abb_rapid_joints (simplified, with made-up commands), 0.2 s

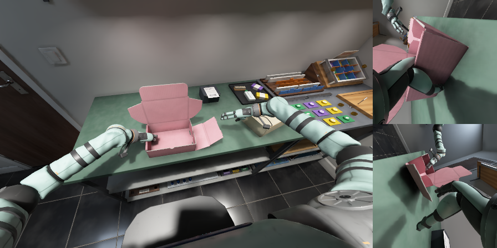R joints 23 67 -27 84 149 -64 -89, 484 -335 104, 44 29 -85, 4 94 34, 81, tips 14 -9 104, 17 88 105, 3 84 106. L joints 40 43 -52 96 78 -50 -37, 488 96 20, 42 -1 -91, -3 100 -2, 19, tips 13 -23 104, 17 -55 105, 3 -55 105. Torso joints 317. Base. Head -11 47. Camera 98 -17 592, 63 -13 -77, -20 -98 1
T_ROB_R: MoveAbsJ [23.3,67.3,-26.8,83.7,148.7,-64.3,-89.1], v10, fine, tool0;
T_ROB_R: g_MoveTo 80.6;
T_ROB_R: Set_thumb [13.7,-9.4,103.6];
T_ROB_R: Set_index [17.3,87.8,104.7];
T_ROB_R: Set_middle [3.3,83.8,106.2];
T_ROB_L: MoveAbsJ [40.3,42.7,-51.9,95.8,77.5,-49.8,-36.6], v10, fine, tool0;
T_ROB_L: g_MoveTo 19.0;
T_ROB_L: Set_thumb [12.8,-23.2,104.1];
T_ROB_L: Set_index [17.4,-54.7,105.3];
T_ROB_L: Set_middle [3.3,-54.8,105.3];
Set_torso [316.7];
Set_base [0.0,0.0,0.0];
Set_head [-11.4,47.1];

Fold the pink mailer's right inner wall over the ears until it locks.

T_ROB_R: MoveAbsJ [23.4,67.2,-26.8,83.6,148.7,-64.4,-89.1], v10, fine, tool0;
T_ROB_R: Set_thumb [13.5,-10.6,103.5];
T_ROB_R: Set_index [17.1,88.6,104.4];
T_ROB_R: Set_middle [3.2,89.2,105.3];
T_ROB_L: MoveAbsJ [39.9,42.5,-52.0,95.3,76.7,-49.3,-37.1], v10, fine, tool0;
T_ROB_L: g_MoveTo 19.2;
T_ROB_L: Set_thumb [12.8,-23.4,104.5];
T_ROB_L: Set_index [18.2,-54.8,105.6];
T_ROB_L: Set_middle [3.3,-55.0,105.4];
Set_head [-11.4,47.0];
